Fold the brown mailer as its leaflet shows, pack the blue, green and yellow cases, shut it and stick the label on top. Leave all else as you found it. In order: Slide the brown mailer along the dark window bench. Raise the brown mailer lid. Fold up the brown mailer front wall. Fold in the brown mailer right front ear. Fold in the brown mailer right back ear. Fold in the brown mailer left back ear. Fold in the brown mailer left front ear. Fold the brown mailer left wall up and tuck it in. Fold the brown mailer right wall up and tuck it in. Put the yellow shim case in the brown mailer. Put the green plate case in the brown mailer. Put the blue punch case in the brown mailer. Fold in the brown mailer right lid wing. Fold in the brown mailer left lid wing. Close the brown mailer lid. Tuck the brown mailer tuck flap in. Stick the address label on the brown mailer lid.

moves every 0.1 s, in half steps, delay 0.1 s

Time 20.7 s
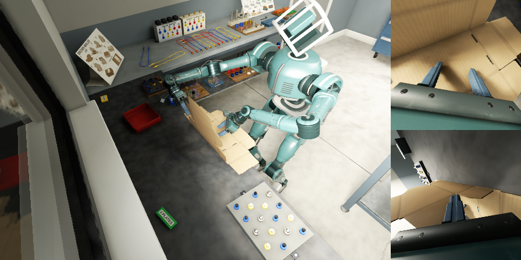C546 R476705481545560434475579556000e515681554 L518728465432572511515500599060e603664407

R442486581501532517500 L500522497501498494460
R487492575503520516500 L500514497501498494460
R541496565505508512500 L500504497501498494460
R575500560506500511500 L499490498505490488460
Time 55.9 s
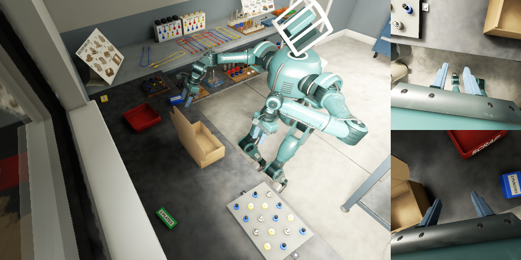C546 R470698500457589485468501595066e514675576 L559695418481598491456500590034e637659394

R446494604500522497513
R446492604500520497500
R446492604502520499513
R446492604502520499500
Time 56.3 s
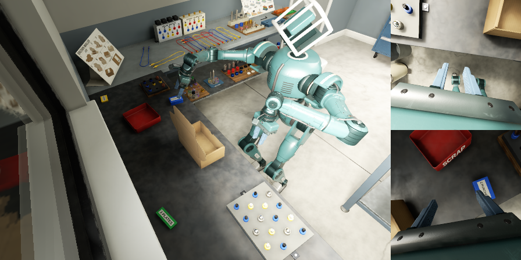C546 R459696522457590491482501598087e516674588 L559695418481598491456500590034e637659394

R443494604502520499513
R445494603502520499500
R446492604500520500500
R463494575500514500500
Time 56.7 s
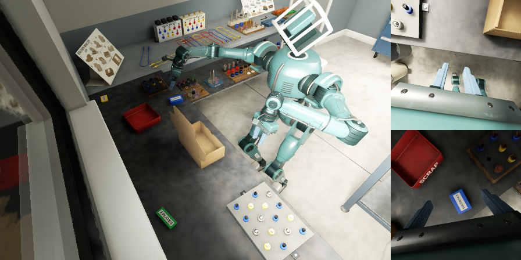C546 R448695544457590498497500600109e518673596 L559695418481598491456500590034e637659394

R483498532
hold
R500500497
hold
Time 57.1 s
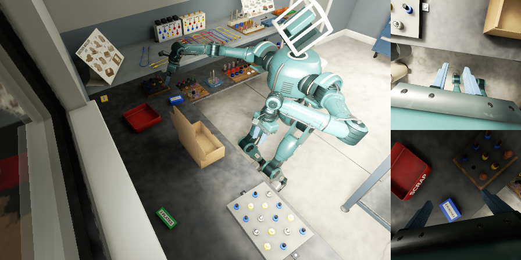C546 R443694553458591501503501600109e519672598 L559695418481598491456500590034e637659394

hold
hold
B500498501
B501495503
B501492504
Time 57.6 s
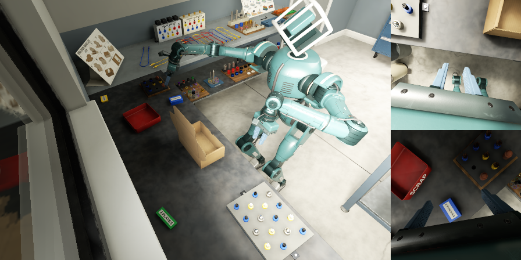C546 R443694553457590501502500600109e519672598 L560695418481598491455500590034e637659394

B501489506
B501487507
B502484509
B503481510
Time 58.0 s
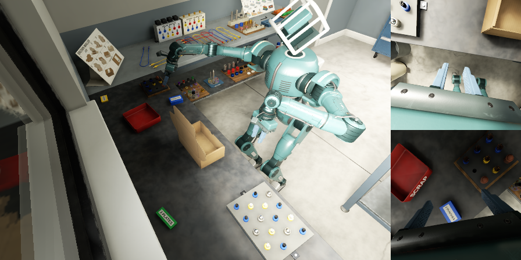C546 R439694554457590500501500600109e515672600 L559695420481598490454500589034e636659397

B503478512
B503476514
B503473515
B504471516
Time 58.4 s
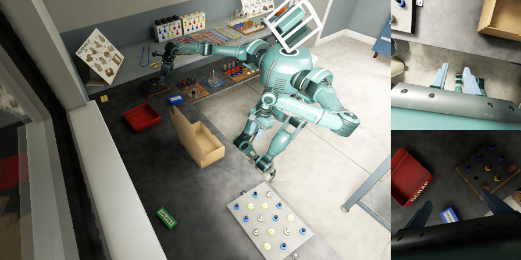C546 R432694554457590498497500600109e508672603 L557695425482598490451500587034e635659404

B504469517
B504467518
B505465519
B505464520
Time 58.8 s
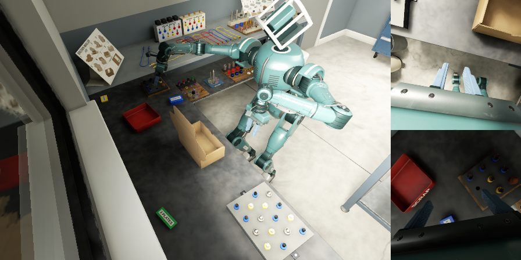C546 R423694554458590496492500600109e496672607 L553695432482598489446500584034e633659415

B505463521
B505462521
B505460522
B506459522
